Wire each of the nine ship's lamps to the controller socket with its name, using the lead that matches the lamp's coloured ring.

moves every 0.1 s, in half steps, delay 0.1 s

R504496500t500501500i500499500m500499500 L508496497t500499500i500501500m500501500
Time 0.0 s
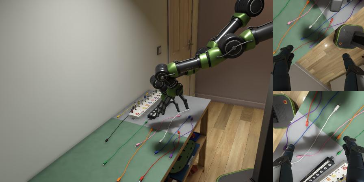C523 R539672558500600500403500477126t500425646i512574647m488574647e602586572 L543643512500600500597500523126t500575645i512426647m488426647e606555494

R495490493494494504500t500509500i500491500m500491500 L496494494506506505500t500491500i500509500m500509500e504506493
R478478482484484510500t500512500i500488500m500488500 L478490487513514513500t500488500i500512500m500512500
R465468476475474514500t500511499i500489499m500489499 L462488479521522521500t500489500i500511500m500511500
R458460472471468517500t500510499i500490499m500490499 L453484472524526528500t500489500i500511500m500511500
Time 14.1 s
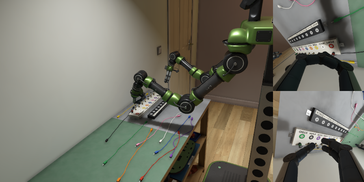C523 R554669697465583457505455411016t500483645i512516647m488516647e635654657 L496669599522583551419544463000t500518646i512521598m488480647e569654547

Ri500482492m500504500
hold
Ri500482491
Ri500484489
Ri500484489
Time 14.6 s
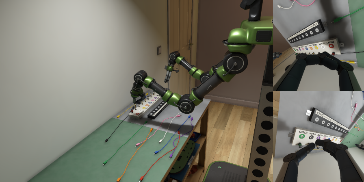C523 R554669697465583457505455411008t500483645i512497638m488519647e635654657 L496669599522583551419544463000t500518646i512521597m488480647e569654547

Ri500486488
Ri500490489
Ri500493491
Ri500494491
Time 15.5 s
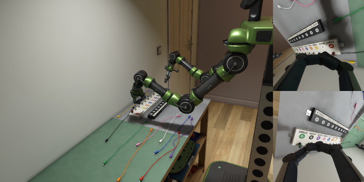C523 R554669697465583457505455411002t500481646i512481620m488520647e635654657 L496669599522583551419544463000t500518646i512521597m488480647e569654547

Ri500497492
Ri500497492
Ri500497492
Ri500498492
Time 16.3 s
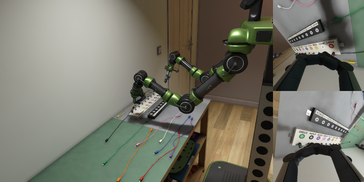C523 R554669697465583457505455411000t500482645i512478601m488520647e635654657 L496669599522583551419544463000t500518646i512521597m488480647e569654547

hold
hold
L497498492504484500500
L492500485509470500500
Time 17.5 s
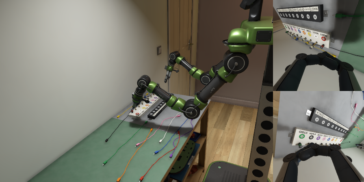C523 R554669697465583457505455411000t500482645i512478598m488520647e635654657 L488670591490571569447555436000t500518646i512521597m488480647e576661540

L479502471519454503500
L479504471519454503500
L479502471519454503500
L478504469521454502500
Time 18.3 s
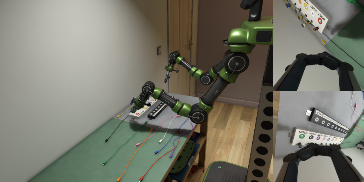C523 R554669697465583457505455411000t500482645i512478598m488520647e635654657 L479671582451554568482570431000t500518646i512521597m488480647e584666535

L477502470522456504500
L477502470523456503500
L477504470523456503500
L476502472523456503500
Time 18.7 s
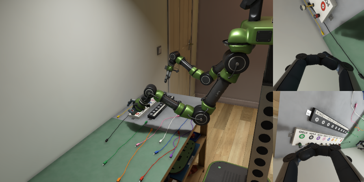C523 R554669697465583457505455411000t500482645i512478598m488520647e635654657 L475671577434545560497579438000t500518646i512521597m488480647e588668533

L476504472524456505500
L476504472524456505500
L478504473524456505500
L476502472527456504500
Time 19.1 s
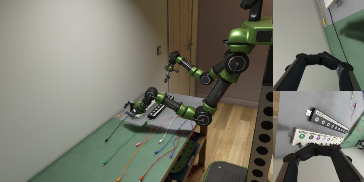C523 R554669697465583457505455411000t500482645i512478598m488520647e635654657 L470672572420536548509586450000t500518646i512521597m488480647e591669533

L476502472527458504500
L476502472527458504500
L476502472526458506500
L476504472526458506500
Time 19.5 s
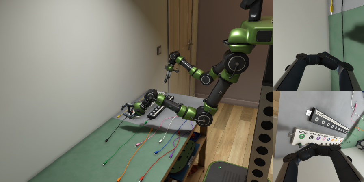C523 R554669697465583457505455411000t500482645i512478598m488520647e635654657 L465672567409527531517593467000t500518646i512521597m488480647e591669533

L474504471528458507500
L473502473529460505500
L473502473529460505500
L473500473530460506500
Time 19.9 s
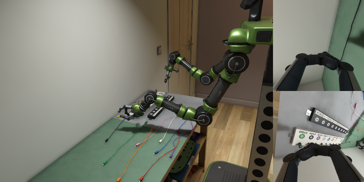C523 R554669697465583457505455411000t500482645i512478598m488520647e635654657 L460673562403520511519598489000t500518646i512521597m488480647e591669534

L474502471530460506500
L473504473530460508500
L473508473530460506500
L475514474530462506500
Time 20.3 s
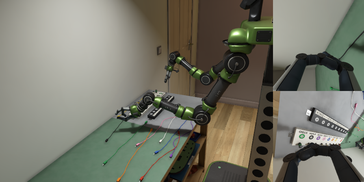C523 R554669697465583457505455411000t500482645i512478598m488520647e635654657 L455674557402516491515598510000t500518646i512521597m488480647e588668535

L479520476532462507500
L479526479532462507500
L482530482532462507500
L482530482532462507500
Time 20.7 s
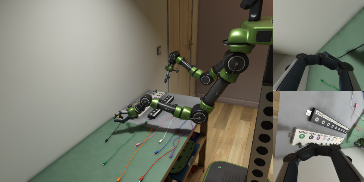C523 R554669697465583457505455411000t500482645i512478598m488520647e635654657 L451678553405516473507595530000t500518646i512521597m488480647e585666536

L482530482532464507500
L484532483534464508500
L483530485534464508500
L485528486534464508500
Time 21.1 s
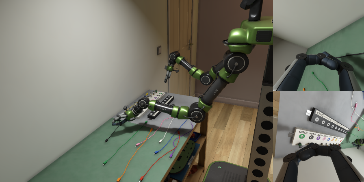C523 R554669697465583457505455411000t500482645i512478598m488520647e635654657 L449683550411517459496589546000t500518646i512521597m488480647e581664538

L487528487534466508500
L488526487536466509500
L491524491536466509500
L491522491537466507500
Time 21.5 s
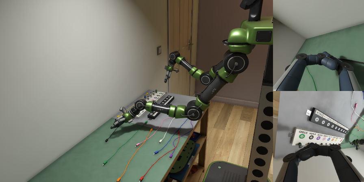C523 R554669697465583457505455411000t500482645i512478598m488520647e635654657 L446688548419523446481578560000t500518646i512521597m488480647e577661540

L495520493537468507500
L495518493537468507500
L496516496538468508500
L496514496538468508500
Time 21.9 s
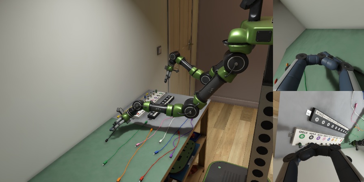C523 R554669697465583457505455411000t500482645i512478598m488520647e635654657 L445692547429532437466563570000t500518646i512521597m488480647e573658541

L496514496538468508500
L496514494538470508500
L496510494538470508500
L498508495537472507500
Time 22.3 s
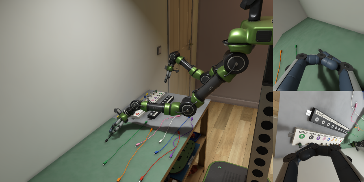C523 R554669697465583457505455411000t500482645i512478598m488520647e635654657 L444695546440545434449542575000t500518646i512521597m488480647e569655542

L499504497526480506500
hold
L503500499506496501500
hold
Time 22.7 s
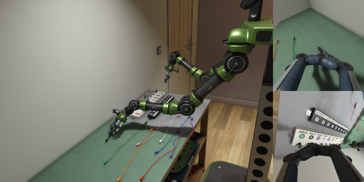C523 R554669697465583457505455411000t500482645i512478598m488520647e635654657 L444695546444550434443535575000t500518646i512521597m488480647e568654542

hold
hold
L480508481500504500500
L462518465500506500500
L454526457500508500500
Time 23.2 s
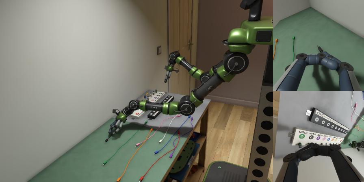C523 R554669697465583457505455411000t500482645i512478598m488520647e635654657 L443696545443550435444535575000t500518646i512521597m488480647e566653542

L461528462500508500500
L477530475500510500500
L489526486502508501500
L498524495502506501500
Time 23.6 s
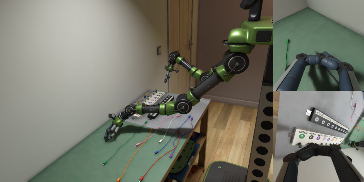C523 R554669697465583457505455411000t500482645i512478598m488520647e635654657 L436701539441550437447535578000t500518646i512521597m488480647e561649539

L501518498
L503512499
Lt500501500
Lt500503500
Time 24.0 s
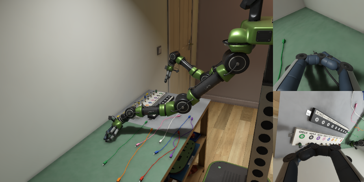C523 R554669697465583457505455411000t500482645i512478598m488520647e635654657 L436703539439550439449534579000t500516645i512521597m488480647e560648539

Lt500505500
L506508496t500507501
Lt500508502
Lt500505502m500516496
Lt500485498m500518494
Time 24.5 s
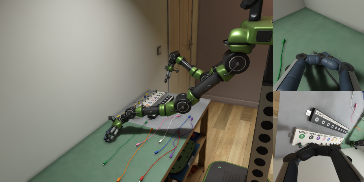C523 R554669697465583457505455411000t500482645i512478598m488520647e635654657 L436703539439550439449534579000t500517644i512521597m488483646e561648539

Lt500484498m500517493
Lm500516492
Lm500518491
Lm500519490
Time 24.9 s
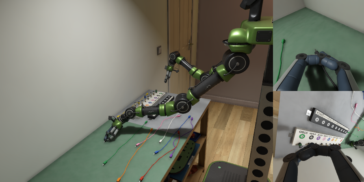C523 R554669697465583457505455411000t500482645i512478598m488520647e635654657 L435704539439550439449534579000t500510646i512521597m488489645e560648539

hold
Lm500518491
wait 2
L506494496
L506482496500500500500
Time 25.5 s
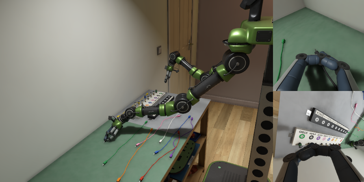C523 R554669697465583457505455411000t500482645i512478598m488520647e635654657 L436704539439550439449534579000t500510646i512521597m488490644e561648539

L504464496
L502450496
L503458499500500500500
L504474500m500517491
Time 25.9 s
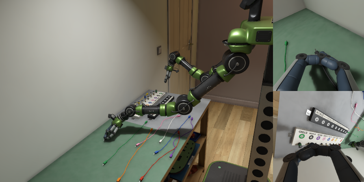C523 R554669697465583457505455411000t500482645i512478598m488520647e635654657 L436698539439550439449534579000t500510646i512521597m488490644e563651539

hold
hold
hold
hold
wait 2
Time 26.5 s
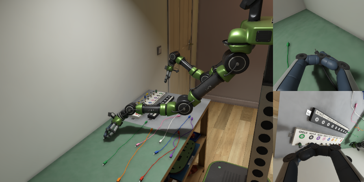C523 R554669697465583457505455411000t500482645i512478598m488520647e635654657 L436697539439550439449534579000t500510646i512521597m488490644e563651539

hold
hold
hold
hold
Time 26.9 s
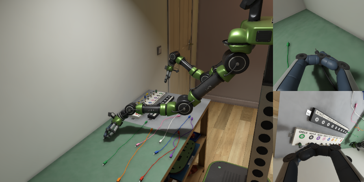C523 R554669697465583457505455411000t500482645i512478598m488520647e635654657 L436697539439550439449534579000t500510646i512521597m488490644e563651539

R523472507504508504500 L503476499499500502500
R546444516510514507500 L505454498496500504500
R570428526513520511500 L507424504492502507500
R589430531514520512500 L508402511487504512500
R604450538514522512500 L507382521486504515500
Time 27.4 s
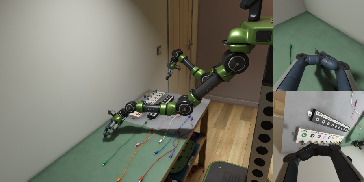C523 R561661700458583464499460408000t500482645i512478598m488520647e639656657 L436689539437547438449535578000t500510646i512521597m488490644e565653539

R613474543514522512500 L507370526482506518500
R618490546513522511500 L510362530481506520500
R622498547513522511500 L513360529479506521500
R623498546514522512500 L516360530478506522500
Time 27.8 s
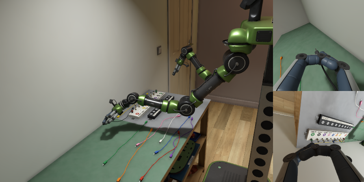C523 R579656707449583477490467406000t500482645i512478598m488520647e651663655 L437668543431534436448538577000t500510646i512521597m488490644e567654541

R621500545514522512500 L519360530476506521500
R614500541514522512500 L520360528476506521500
R602500538513520511500 L520358528475506523500
R570498526510514507500 L521360524473506522500
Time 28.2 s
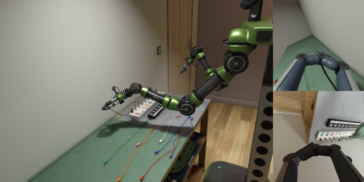C523 R598656715441580490480474406000t500482645i512478598m488520647e662668651 L440645548426517435446541573000t500510646i512521597m488490644e569654544

R537498512 L521360524473504522500
L523360521471502521500
L523360516470500523500
L527360513470500523500
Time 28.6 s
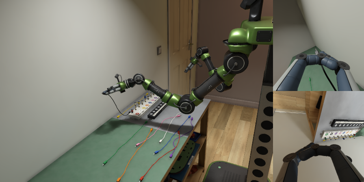C523 R604656718439579495477476406000t500482645i512478598m488520647e665669650 L443621552423498436442545568000t500510646i512521597m488490644e568653547

L530360511470498523500
L536360509471496521500
L540360509471494521500
L547364510471494521500
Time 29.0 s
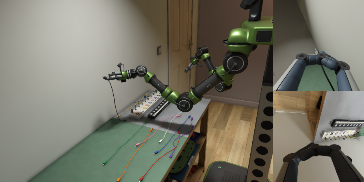C523 R604656718439579495477476406000t500482645i512478598m488520647e665669650 L448598555425477438436548559000t500510646i512521597m488490644e566650550

L552370513470492521500
L562378515470492521500
L572388521470492519500
L585404527470490516500
